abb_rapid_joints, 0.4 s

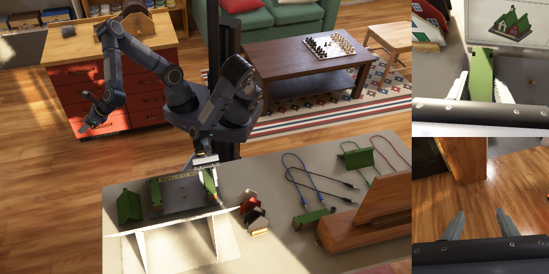R joints 30 28 43 107 86 -80 115, 506 -376 209, 33 -69 -64, -90 -43 0, 56. L joints -16 41 1 124 76 -53 145, 470 199 55, 54 42 -73, 62 -78 0, 43. Torso joints 484. Base. Camera 1200 584 1148, -63 -33 -70, -43 90 -4
T_ROB_R: MoveAbsJ [29.8,27.9,42.8,106.5,86.0,-79.9,115.5], vmax, fine, tool0;
T_ROB_R: g_MoveTo 55.8;
T_ROB_L: MoveAbsJ [-15.6,41.4,0.8,124.3,76.0,-53.1,144.8], vmax, fine, tool0;
T_ROB_L: g_MoveTo 42.6;
Set_torso [484.0];
Set_base [0.0,0.0,0.0];

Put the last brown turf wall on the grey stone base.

T_ROB_L: MoveAbsJ [-16.1,40.1,1.1,124.8,77.5,-53.4,143.9], vmax, fine, tool0;
T_ROB_L: g_MoveTo 55.8;
Set_base [0.1,0.0,0.0];
